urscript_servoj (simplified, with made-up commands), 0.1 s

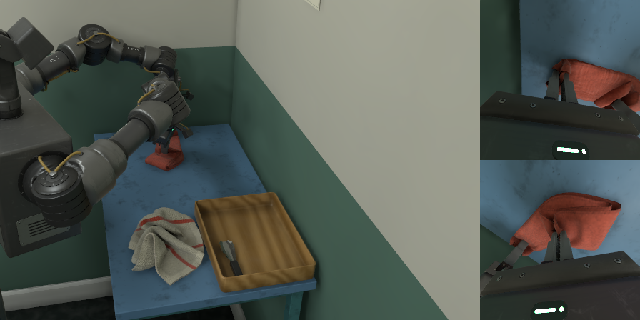R joints 103 -21 -115 58 -51 18 50, 569 192 34, 15 31 -94, -76 -58 -31, 3. L joints 104 23 -127 62 -66 29 -70, 647 308 15, -2 -6 -100, -35 -94 6, 7. Torso joints 603. Base. Camera -232 -1230 969, 53 67 -51, 80 -59 6
right: servoj([1.7927, -0.3630, -2.0023, 1.0188, -0.8839, 0.3130, 0.8675])
right: rq_move(247)
left: servoj([1.8178, 0.3981, -2.2121, 1.0853, -1.1600, 0.5056, -1.2142])
left: rq_move(239)
set_torso([0.603])
set_base([0.000, 0.000, 0.0000])

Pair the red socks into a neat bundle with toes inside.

right: servoj([1.7914, -0.3652, -2.0040, 1.0124, -0.8836, 0.3170, 0.8658])
right: rq_move(252)
left: servoj([1.8083, 0.3941, -2.2167, 1.0757, -1.1552, 0.5053, -1.2175])
left: rq_move(238)
set_base([0.000, 0.000, 0.0003])
